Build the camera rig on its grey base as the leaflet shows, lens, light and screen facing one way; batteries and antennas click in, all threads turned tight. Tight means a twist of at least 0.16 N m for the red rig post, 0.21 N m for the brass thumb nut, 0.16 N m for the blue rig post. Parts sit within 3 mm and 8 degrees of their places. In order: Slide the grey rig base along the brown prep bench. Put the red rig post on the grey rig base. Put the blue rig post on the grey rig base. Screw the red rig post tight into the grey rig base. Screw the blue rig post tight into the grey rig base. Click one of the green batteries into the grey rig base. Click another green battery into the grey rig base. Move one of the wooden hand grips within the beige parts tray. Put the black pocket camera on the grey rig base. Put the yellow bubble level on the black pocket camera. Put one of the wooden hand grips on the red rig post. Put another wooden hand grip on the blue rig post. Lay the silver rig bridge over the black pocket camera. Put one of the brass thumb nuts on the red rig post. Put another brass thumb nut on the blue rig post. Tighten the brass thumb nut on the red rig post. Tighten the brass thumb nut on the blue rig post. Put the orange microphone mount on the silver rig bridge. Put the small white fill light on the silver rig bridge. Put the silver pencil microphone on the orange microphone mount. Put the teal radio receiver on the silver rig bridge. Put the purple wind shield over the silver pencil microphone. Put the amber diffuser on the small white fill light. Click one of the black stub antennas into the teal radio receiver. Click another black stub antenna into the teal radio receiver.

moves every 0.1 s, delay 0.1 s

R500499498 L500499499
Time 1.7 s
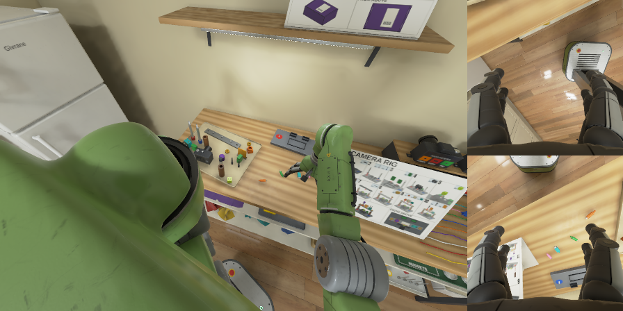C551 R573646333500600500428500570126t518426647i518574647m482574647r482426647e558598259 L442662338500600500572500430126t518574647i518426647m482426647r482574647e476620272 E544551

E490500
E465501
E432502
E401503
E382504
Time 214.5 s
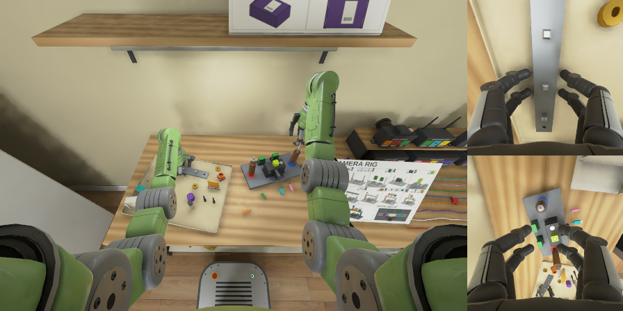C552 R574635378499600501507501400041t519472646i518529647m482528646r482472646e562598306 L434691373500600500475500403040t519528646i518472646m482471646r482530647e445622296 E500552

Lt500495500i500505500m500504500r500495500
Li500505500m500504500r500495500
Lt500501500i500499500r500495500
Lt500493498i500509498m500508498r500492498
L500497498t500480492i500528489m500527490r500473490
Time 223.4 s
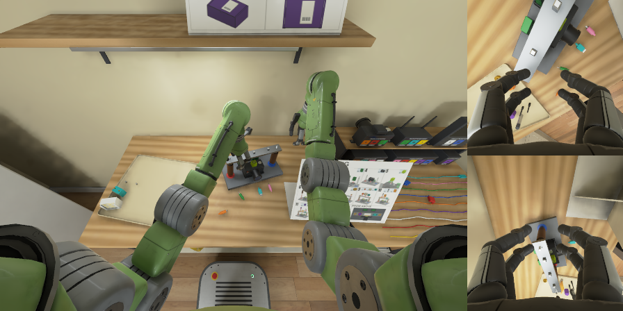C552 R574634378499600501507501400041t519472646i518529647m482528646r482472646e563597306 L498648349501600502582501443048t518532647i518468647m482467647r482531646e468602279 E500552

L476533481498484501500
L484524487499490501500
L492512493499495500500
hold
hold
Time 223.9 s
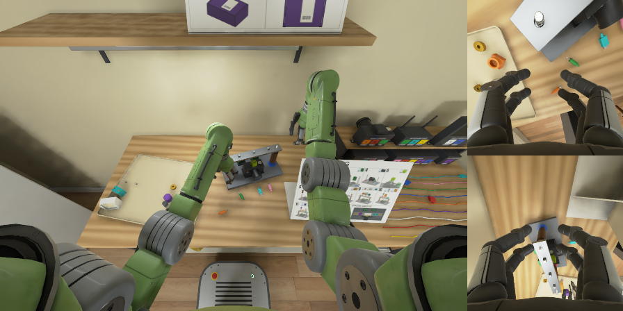C552 R574634378499600501507501400041t519472646i518529647m482528646r482472646e562597306 L490659343501600500591500458048t518532647i518468647m482467647r482531646e463607271 E500552

hold
B500503504
B501513518
B502526536
L493500499 B503536550
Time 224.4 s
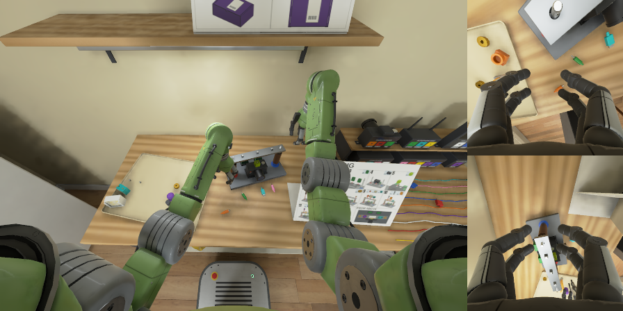C552 R572635379498600501507501400041t519472646i518529647m482528646r482472646e558597306 L488659344499600500591501458048t518532647i518468647m482467647r482531646e459607272 E500552

B503542558
B503543559
B503538552
L505498496501500501500 B502528538
B501514520
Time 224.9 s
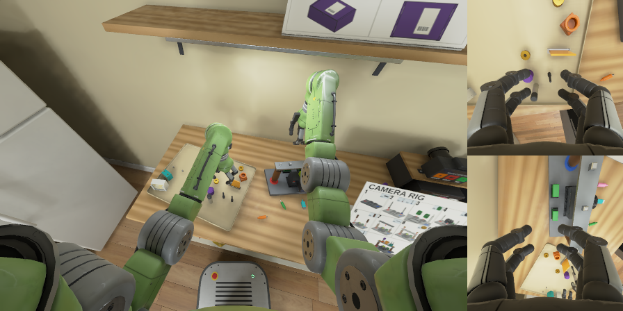C552 R576633378500600501507501400041t519472646i518529647m482528646r482472646e568597304 L492659343501600500591499458048t518532647i518468647m482467647r482531646e469607270 E500552

hold
hold
hold
hold
hold
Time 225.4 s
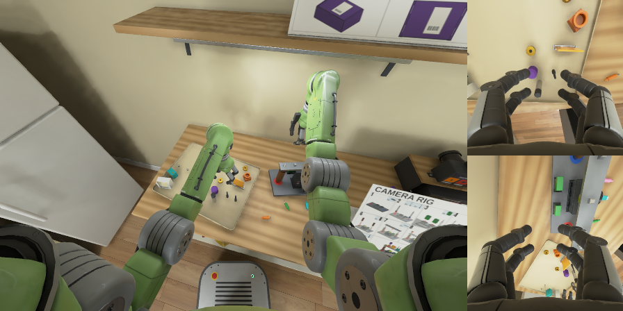C552 R573635379498600501507501400041t519472646i518529647m482528646r482472646e560597306 L489659343499600500591501458048t518532647i518468647m482467647r482531646e461607271 E500552

hold
hold
hold
hold
R498502498 L501502500m500501500
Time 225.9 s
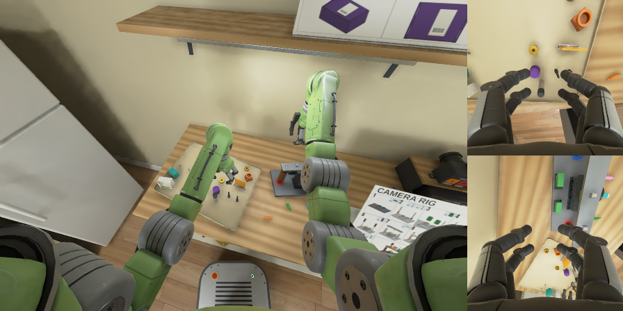C552 R574634378499600501507501400041t519472646i518529647m482528646r482472646e562597306 L490659343500600500591500458048t518532647i518468647m482467647r482531646e464607271 E500552

R479515497500497500500t500505500i500495500m500496500r500505500e489506495 L495517507t500495500i500505500m500505500r500496501
R459530496500494500500e481515491 L489533514e500508507
R449536495500493499500i500495500m500496500 L486537515t500495500i500505500m500505500r500496500
R448537494500492499500t500503499i500496499m500496499r500504499 L488533513t500497499i500504499m500505499r500495499
R451537494500492500500t500508498i500488497m500488497r500512497 L492525510t500486496i500519494m500520494r500480494
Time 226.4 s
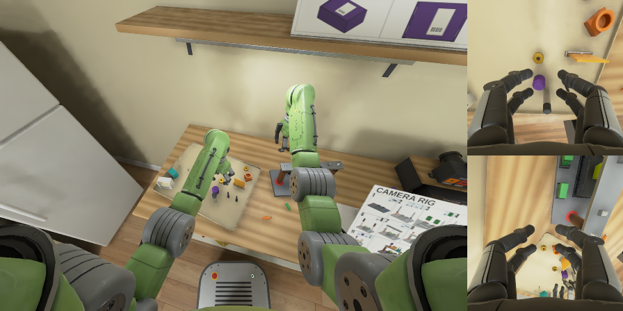C552 R552652376500600500519500402030t519477646i518523646m482523646r482478646e553606301 L486675350500600499591500458036t518526646i518474646m482474646r482526646e464611276 E500552

R452537494500493501500t500502500i500497500m500497500r500503500e489512497 L496517506t500497499i500504499m500505499r500495499e500519507
R452536494500493500500t500506499i500490498m500491498r500509498 L498508502t500489497i500516495m500516495r500484495
R452536494501493500500t500496502i500506502m500505502r500494502 Lt500507502i500492503m500491503r500509503
R453535494501493500500 Lt500506502i500492503
R456533494500493500500
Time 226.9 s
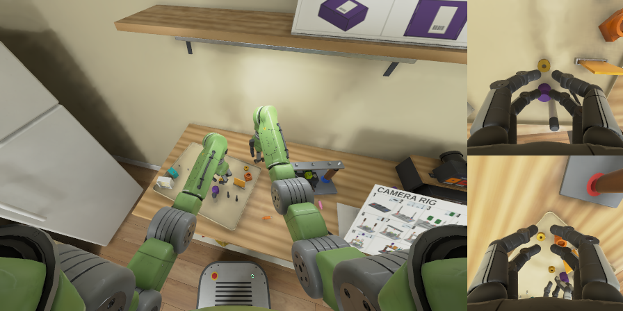C552 R525671374500600500532500405027t519478647i518521646m482521646r482479646e541614298 L485678352500600500591500458030t518524646i518478646m482478646r482522646e463615277 E500552

R465526496500494501500
R477517497i500501500
R489508498501499501500m500501500
hold
hold
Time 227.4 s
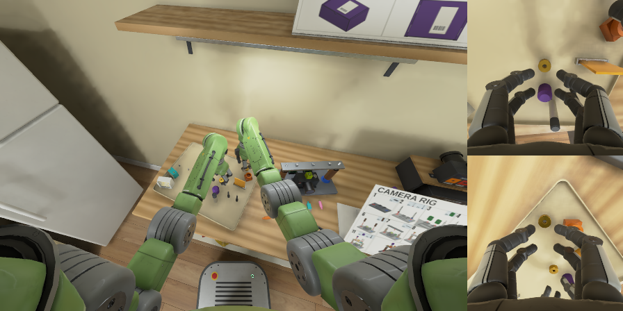C552 R516678373500600500536500407029t519477647i518523647m482522647r482478647e537616298 L485678352500600500591500458034t518525646i518475647m482475647r482525647e463615277 E500552

R501498499500500500500
hold
hold
hold
hold
R501500499 L500500499
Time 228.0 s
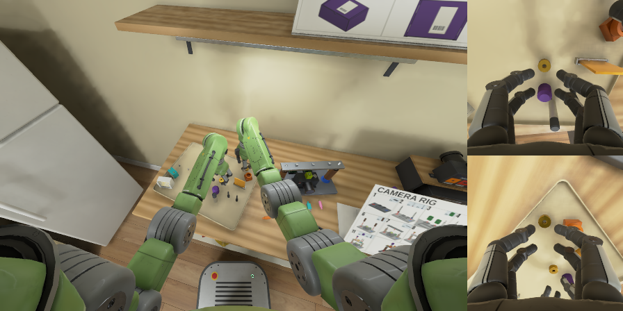C552 R516678373500600500536500407029t519477647i518523647m482523647r482478647e537616298 L485678352500600500591500458034t518525646i518475647m482475647r482525647e463615277 E500552

hold
hold
hold
R499511499 L499511499
R498522499 L498522499499500500500
R499523499 L498523500
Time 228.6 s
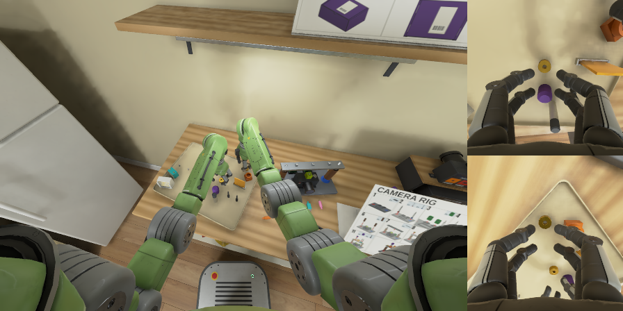C552 R516683373500600500536500407029t519477647i518523647m482523647r482478647e536617299 L484683352500600499591500458034t518525646i518475647m482475647r482525647e463617278 E500552

R500517499501499500500 L499517500
R500509498 L500509498
hold
L501499498
hold
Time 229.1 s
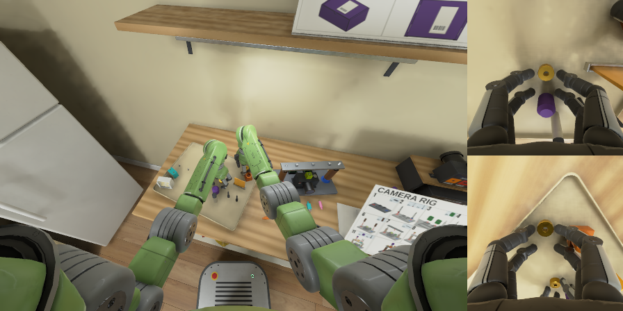C552 R516688373500600500537500407029t519477647i518523647m482523647r482478647e536619298 L484688352500600499591500458034t518525646i518475647m482475647r482525647e463619278 E500552

hold
hold
R500501499 L500501500
R500502499 L501503499
R500503499 L501504499
